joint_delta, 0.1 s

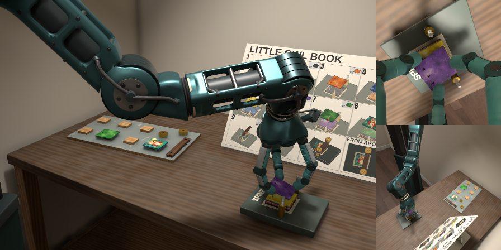R joints 76 34 66 34 -90 96, 247 -494 917, -7 -14 -99, -99 -14 9, 47, tips 0 -35 152, 23 13 150, -30 17 152. Torso joints 767. Base. Camera -461 -374 1330, 92 10 -39, 12 -99 2

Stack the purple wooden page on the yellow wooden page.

R486465565471515500485t500506498i500500500m506495497 B500500500
